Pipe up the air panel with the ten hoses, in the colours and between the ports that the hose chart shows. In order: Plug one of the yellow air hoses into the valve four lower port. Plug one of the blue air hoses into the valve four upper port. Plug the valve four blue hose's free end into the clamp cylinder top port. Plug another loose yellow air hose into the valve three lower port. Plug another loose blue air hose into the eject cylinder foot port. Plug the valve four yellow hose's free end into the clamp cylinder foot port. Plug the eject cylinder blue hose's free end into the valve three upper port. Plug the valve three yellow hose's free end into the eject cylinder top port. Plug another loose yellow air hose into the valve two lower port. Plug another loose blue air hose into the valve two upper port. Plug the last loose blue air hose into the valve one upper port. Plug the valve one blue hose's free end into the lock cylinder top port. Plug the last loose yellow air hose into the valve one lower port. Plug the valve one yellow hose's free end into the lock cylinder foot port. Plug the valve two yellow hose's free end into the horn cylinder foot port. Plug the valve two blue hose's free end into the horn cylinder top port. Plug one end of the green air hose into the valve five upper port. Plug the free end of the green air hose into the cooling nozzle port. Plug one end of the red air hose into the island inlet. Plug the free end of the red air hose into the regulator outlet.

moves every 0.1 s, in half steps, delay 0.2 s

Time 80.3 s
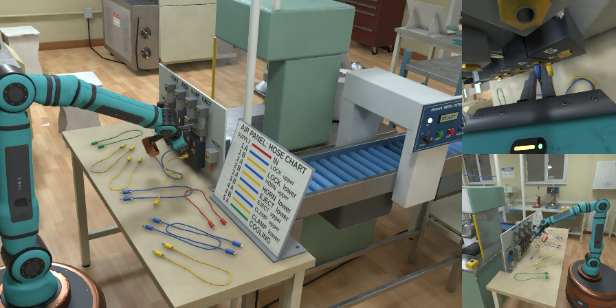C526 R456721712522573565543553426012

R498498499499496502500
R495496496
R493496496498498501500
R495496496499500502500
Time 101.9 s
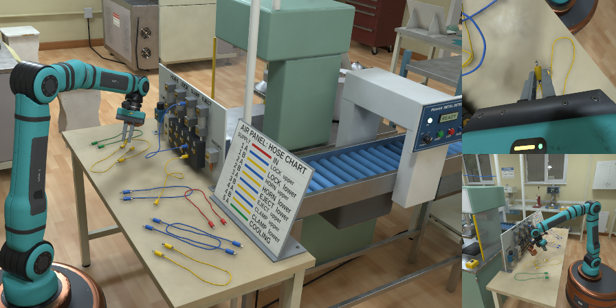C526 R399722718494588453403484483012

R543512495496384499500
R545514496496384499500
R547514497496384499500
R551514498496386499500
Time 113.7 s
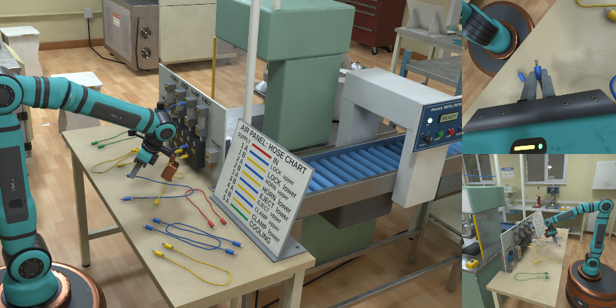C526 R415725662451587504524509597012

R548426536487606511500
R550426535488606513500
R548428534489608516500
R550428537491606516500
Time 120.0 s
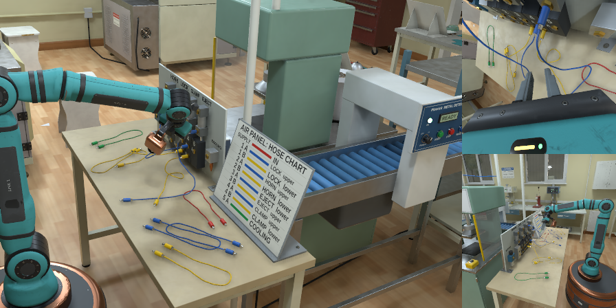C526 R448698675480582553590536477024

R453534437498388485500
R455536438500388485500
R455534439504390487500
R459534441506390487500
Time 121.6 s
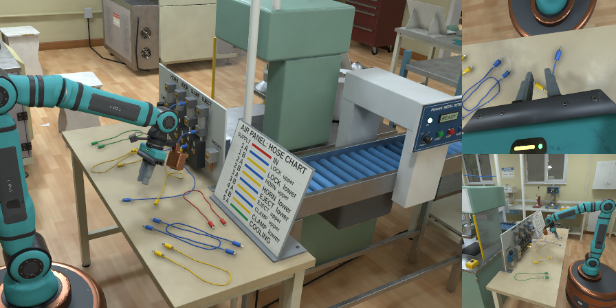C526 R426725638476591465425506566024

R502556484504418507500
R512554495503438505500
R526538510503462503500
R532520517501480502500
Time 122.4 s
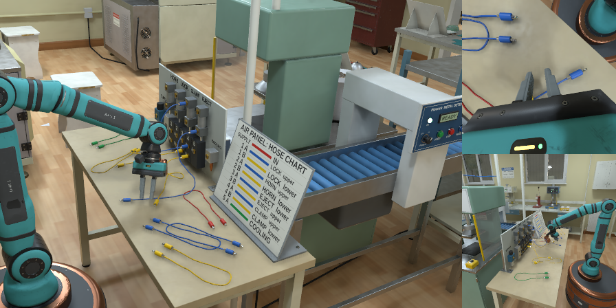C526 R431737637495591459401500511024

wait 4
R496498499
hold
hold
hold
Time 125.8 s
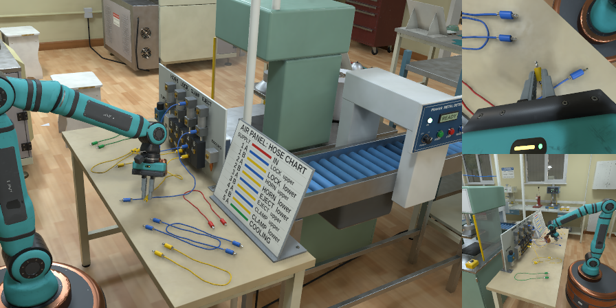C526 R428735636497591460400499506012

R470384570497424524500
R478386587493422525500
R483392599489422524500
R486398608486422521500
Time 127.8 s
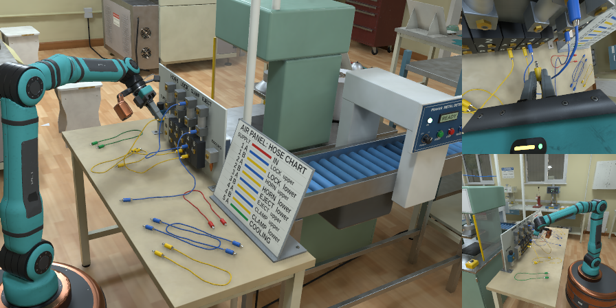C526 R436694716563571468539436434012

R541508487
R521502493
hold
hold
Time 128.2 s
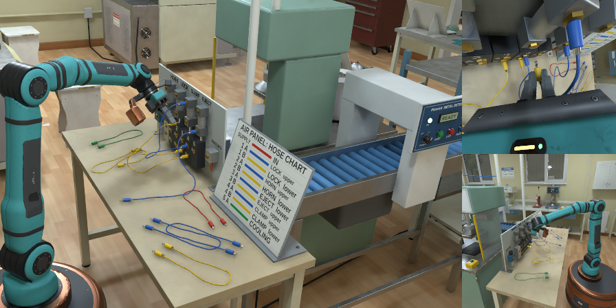C526 R447697714563571468539436434012

R499498498
hold
hold
hold
R499498496
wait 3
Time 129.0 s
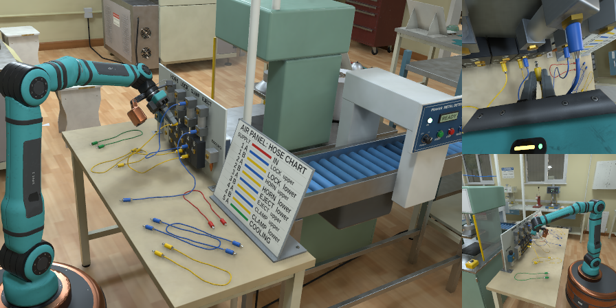C526 R447697713563571468539436434012

R507498504501500498500
R516498511
R521498514
R523496513
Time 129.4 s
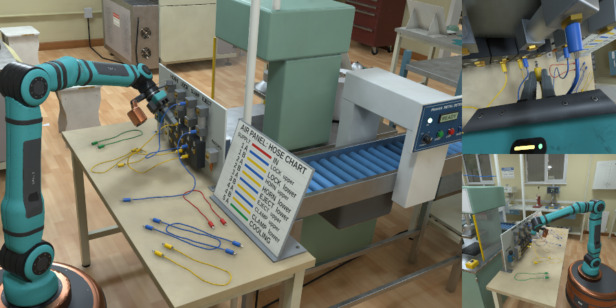C526 R448697714564570468538436434012

R520496510
R518496509502498499500
R516500509
R517498507503498497500
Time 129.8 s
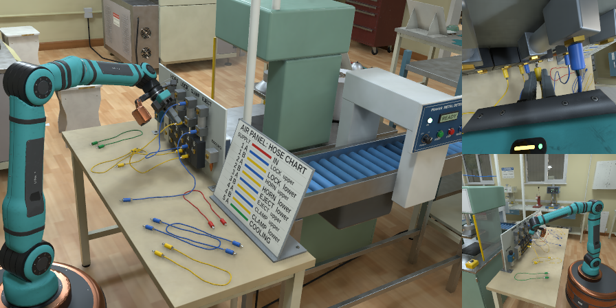C526 R452697716564570469538436434012

R521500508501498496500
R524500509502496494500
R528502510504494495500
R532502511504494493500
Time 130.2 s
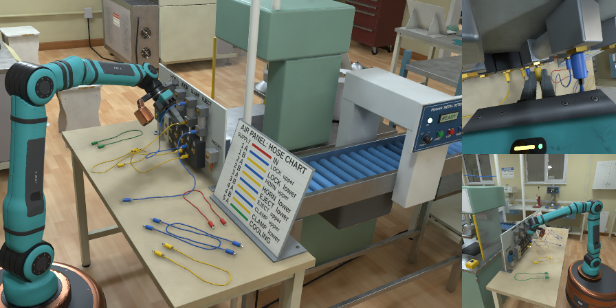C526 R453697718565570469538436434012

hold
hold
R513500504502498499500
R502498501500500500500
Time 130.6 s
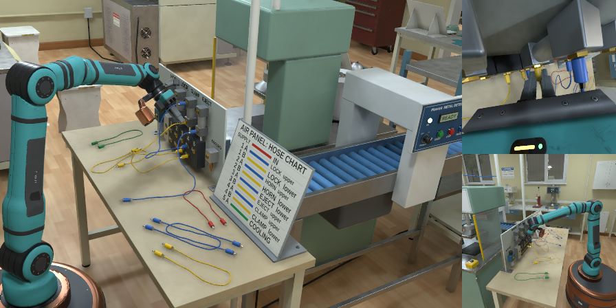C526 R454697718565570470538436434012

R499496498499500502500
R497496495500500500500
hold
hold
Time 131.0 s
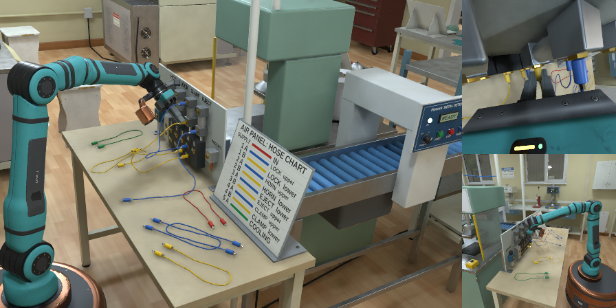C526 R454697718564571469538436434012

hold
R499496496500500500510
R499496496500500500508
hold
hold
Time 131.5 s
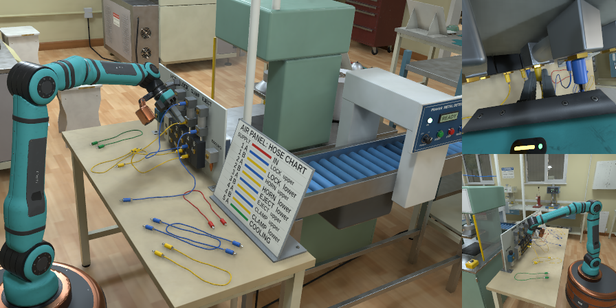C526 R454697718564571469539436434021

R485494496500504500500
R459484491502508501500
R426476475506524502500
R397476452512544503500
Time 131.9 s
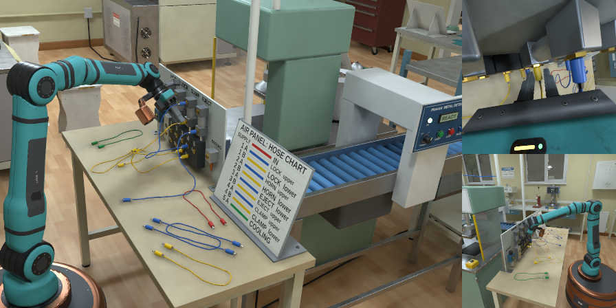C526 R453696718563571468538436433020

R385484430515566504506
R384494417520582503500
R397500407522592502500
R416506401523600500500
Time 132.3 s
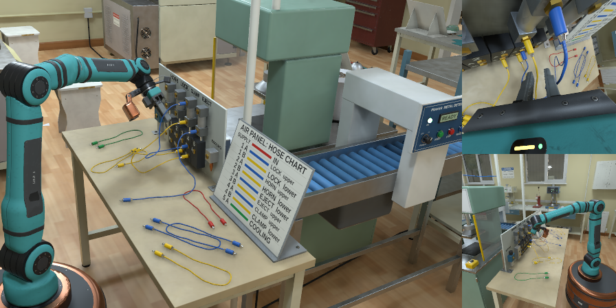C526 R436693710552574458519442421026

R434510396522604496500
R448514396521608493500
R460518397519608491500
R469518398516608488500
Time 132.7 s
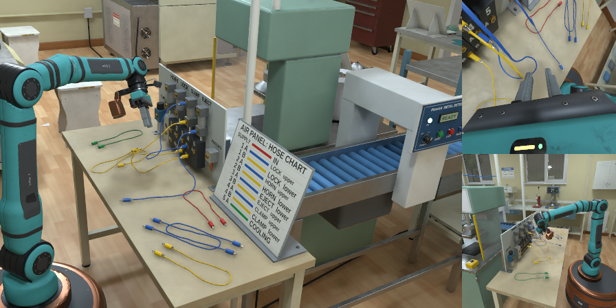C526 R421695693524581446469454417026

R474520401513608485500
R478520402511606482500
R482524408508606479500
R488526411504606478500
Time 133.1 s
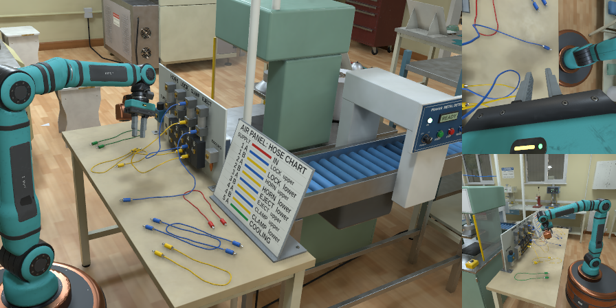C526 R416698676495585448420465451026

R494532419500608479500
R500538425495608480500
R508544434493608481500
R514552444488608484500
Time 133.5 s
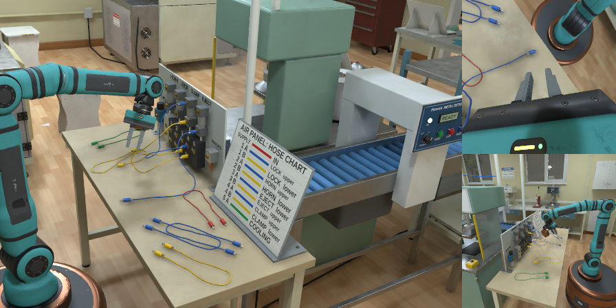C526 R414704661475588460403477509026

R518560451485608487500
R522568458482608491500
R522576465479600492500
R520582472481590495500
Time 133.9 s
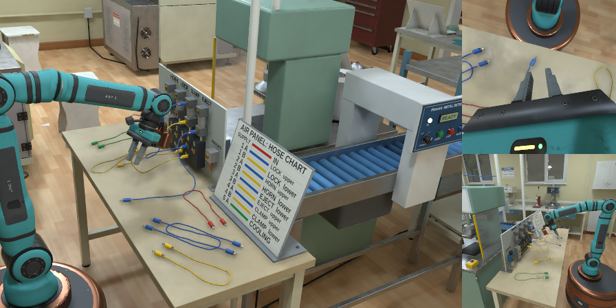C526 R416713651461589475428488569026

R510578478484568498500
R498568479490546499500
R490546483494524498500
hold
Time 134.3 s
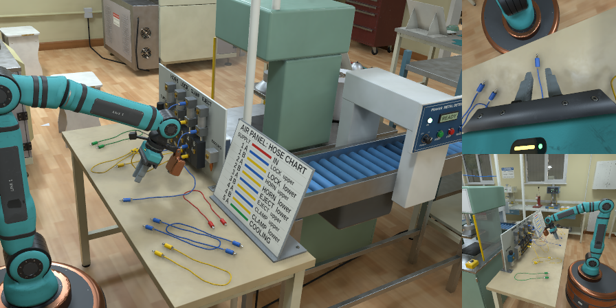C526 R420727646453587488472498596026

R493506496
hold
R498498499
hold
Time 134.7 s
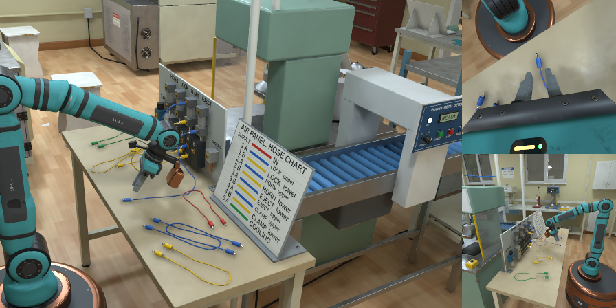C526 R418732644453588490479500598026

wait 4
R494508500
R486520498
R478534496
R474540495502498501500
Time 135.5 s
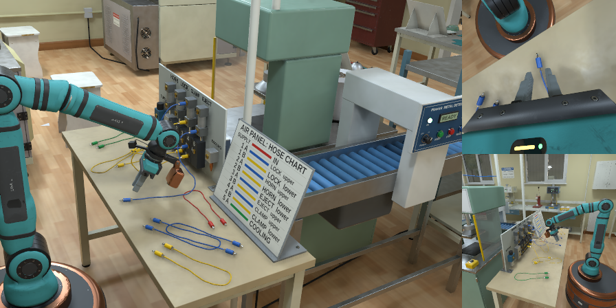C526 R418733645453588489479500598026

R473542494
R474538495
R480530497500500500500
R486520498
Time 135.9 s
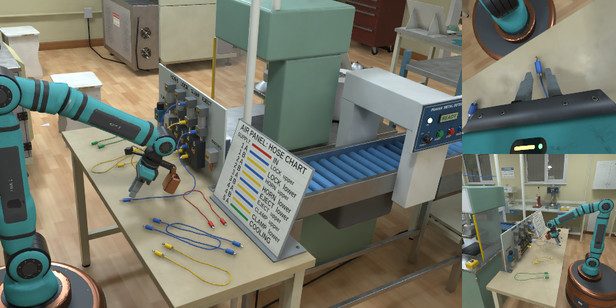C526 R414740644453587490478500597026

R492512498
hold
hold
hold
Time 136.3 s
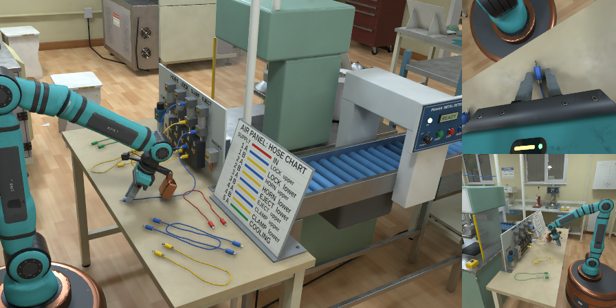C526 R412744643453587489478500597026

R498498499500500500474
hold
hold
hold
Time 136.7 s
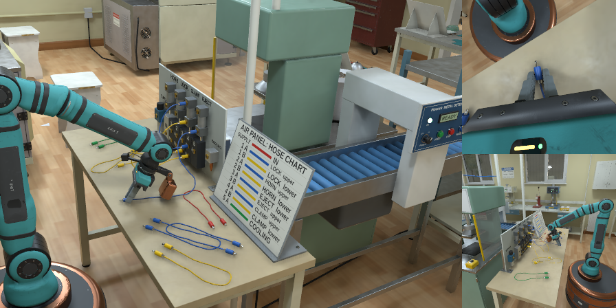C526 R412744643453587489478500597012

hold
hold
R498470501502496501500
R495438503504486501500
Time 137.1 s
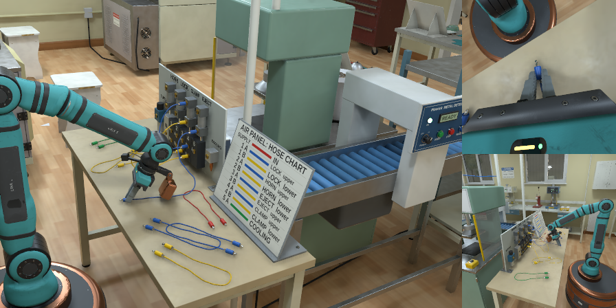C526 R412744643453587489478500597012

R489404511508464500500
R480388519515440500500
R472382532520420502500
R470386541521408506500
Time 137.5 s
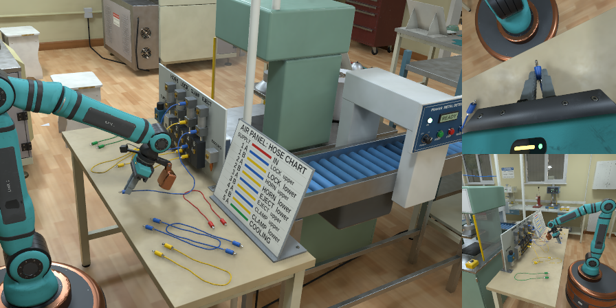C526 R411731645455588485460496592012

R471400550520402512500
R475416559518398518500
R482436572514396523500
R489452582510396524500
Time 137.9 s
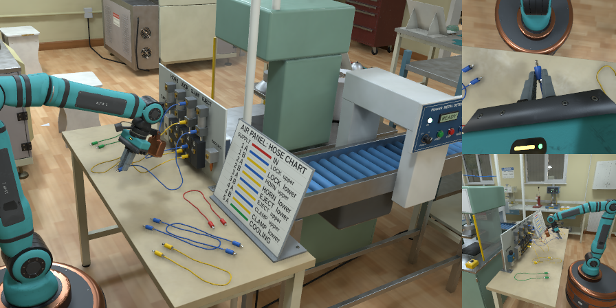C526 R406713653463589472418483554012

R497468591505396526500
R503478594499396527500
R506486597494398527500
R510492598489398524500
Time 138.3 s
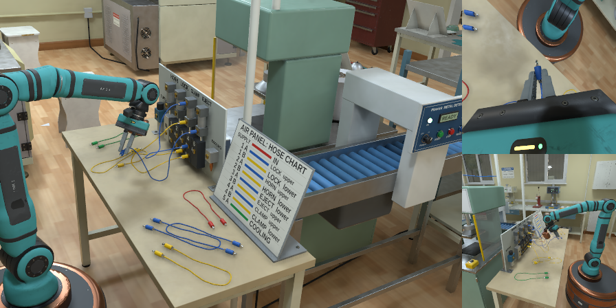C526 R405706668474585455405468495012

R512496599488398521500
R514498599484396520500
R517500600481396517500
R522504600477396514500
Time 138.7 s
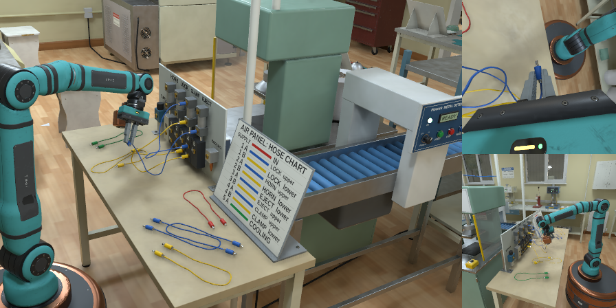C526 R407705686496579439431454444012

R529510595476394510500
R537516591476394506500
R551524585475394501500
R565534579474396497500
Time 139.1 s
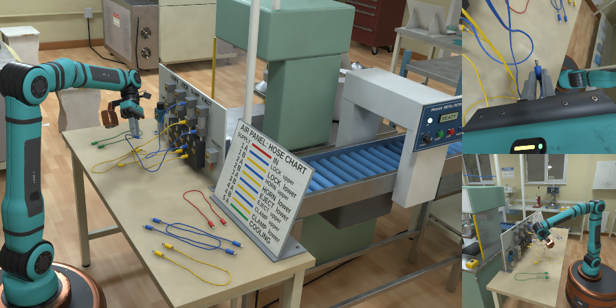C526 R412707703531571437479440423012

R583544567476400495500
R593548555479408494500
R595544537485430494500
R591536524491456495500
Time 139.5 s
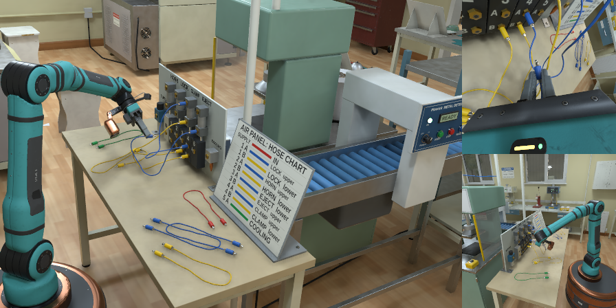C526 R425714716566561456522429434012

R582526513497478497500
R569520507
R544512500
hold
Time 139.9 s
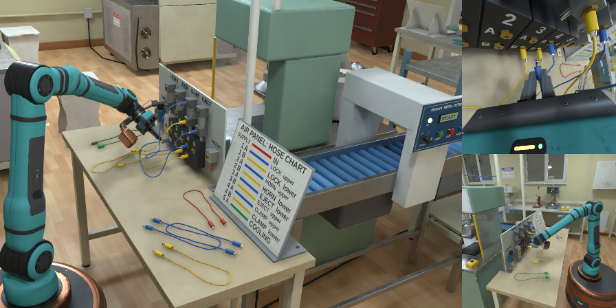C526 R440719720575558468534425443012

R505498495
hold
hold
hold
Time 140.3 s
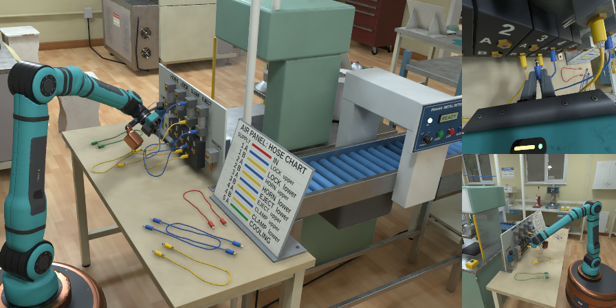C526 R442720720575558468534425443012

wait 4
R508498500
R515498504
R520498510
R520498512
R518498509
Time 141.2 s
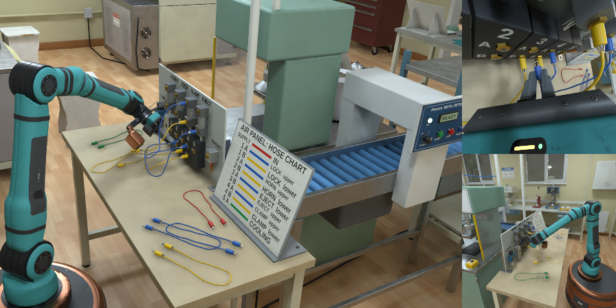C526 R444720721575558468534425443012

R517498507502498499500
R517498507
R519498507503498497500
R521498506501498496500
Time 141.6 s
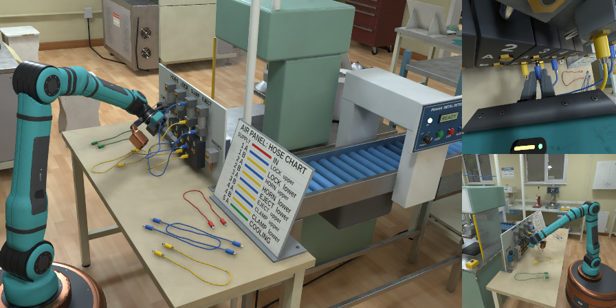C526 R447721723575558469534426442012

R525500507501496496500
R527500508503494497500
R531502509504494495500
R529502508504494495500
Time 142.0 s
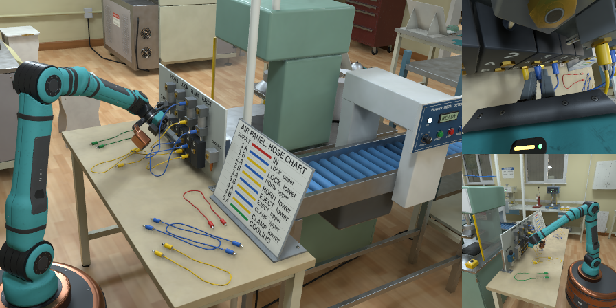C526 R449721724576558470534425442012

R523500507
R512498503502498499500
R501496498499502502500
R495496496
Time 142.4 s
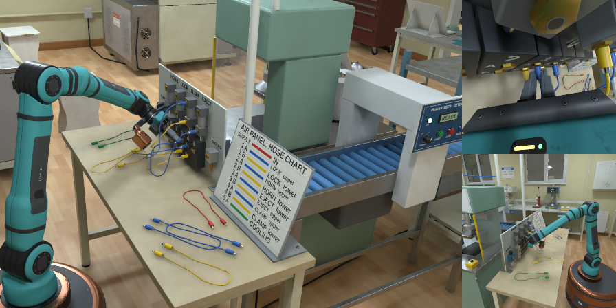C526 R450721724576558470534426442012

R495496495500502500500
hold
hold
hold
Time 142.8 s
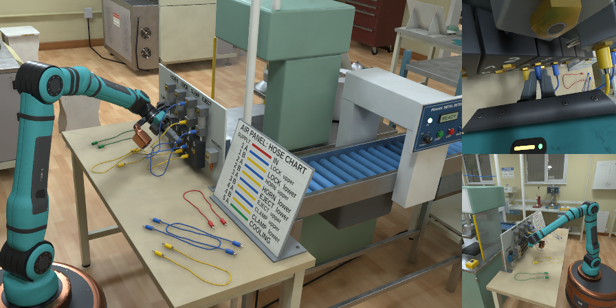C526 R450721724575558469534426442012

R499496498500500500500 B500500500
hold
hold
hold
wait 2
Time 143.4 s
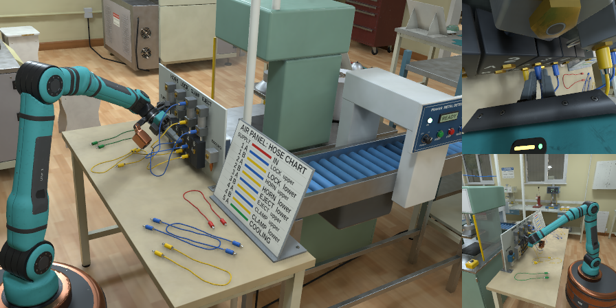C526 R450721724575558469534426442012

hold
R499498498
R499498498500500500510
R499498498500500500508
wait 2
R495496496
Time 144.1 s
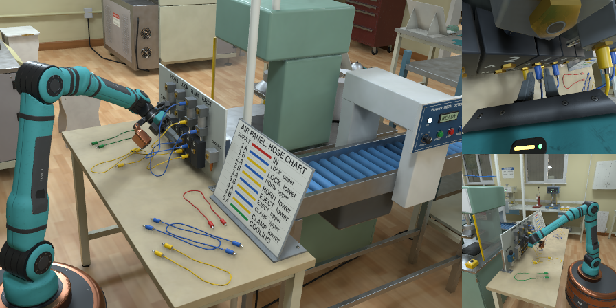C526 R450721724575558469534426442020

R473488494503502503500
R443482490509502507500
R408484489518500518500
R381494487525498528496
R364506489533494536500
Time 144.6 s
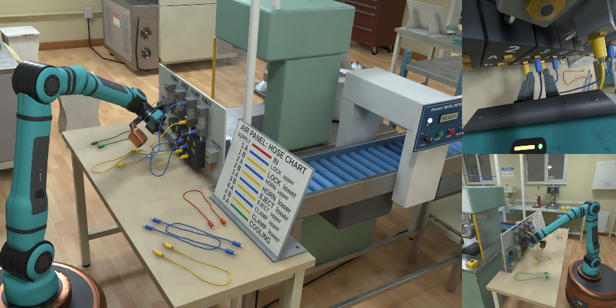C526 R441719723573562471536429439020

R355514490536494543500
R353520492536492548500
R350522493536490550500
R350524493533488551500
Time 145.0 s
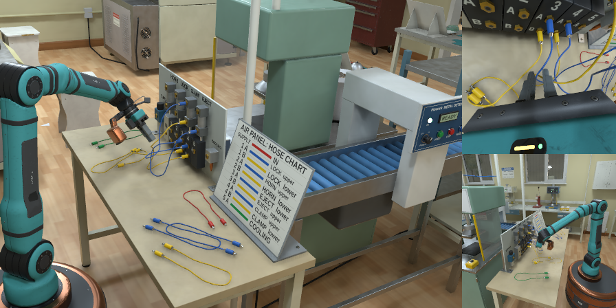C526 R417721722557581487552453429016

R354522494531488552500
R366524496528488549500
R385528495524488542500
R416532497516490532500
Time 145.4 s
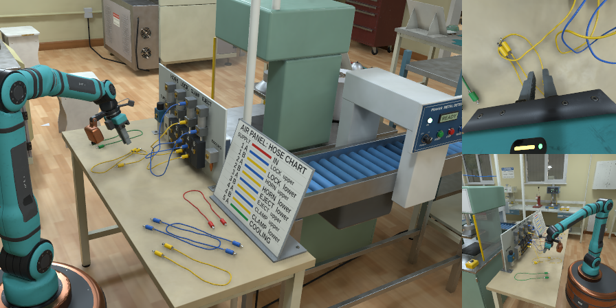C526 R392725721531595507566484427016

R445532497511494522500
R471522500
R488510499
hold
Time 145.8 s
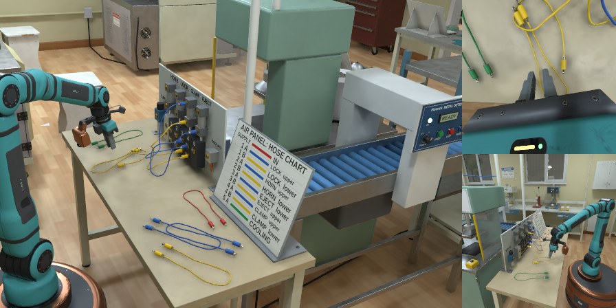C526 R381731721516597516570500429016

hold
R501500498
R502510501
R503524503500498500500
R507538506
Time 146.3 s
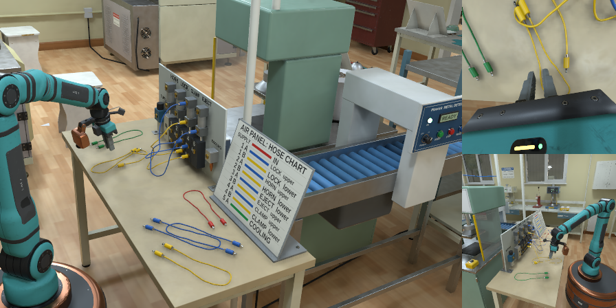C526 R380731721516597516570500429016

R509546507
R508548508
R509546507
R507536506
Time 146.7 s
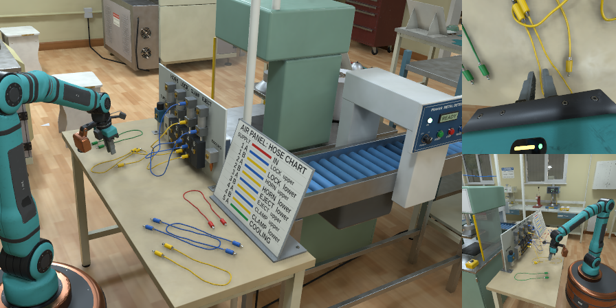C526 R382738722516597516571500429016

R506524502
R502512501
hold
hold
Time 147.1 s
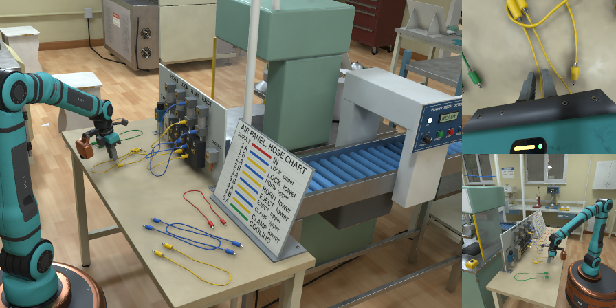C526 R383744723516597516571500429016

R501498498500500500484
hold
hold
hold
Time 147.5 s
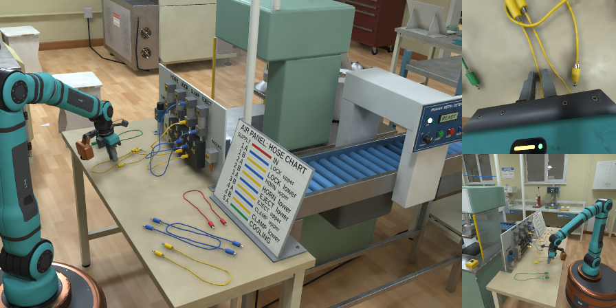C526 R383745723516597516571500429002

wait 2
R484494483
R470492467
R455492452502498499500
R450494455
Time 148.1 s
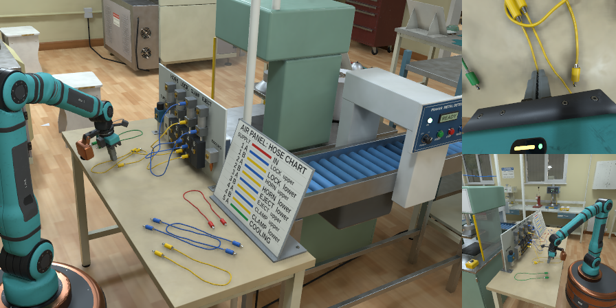C526 R382745722516598516571500429002

R443498480500492500500
R441498510499486502500
R441500540499478502500
R447498556500474500500
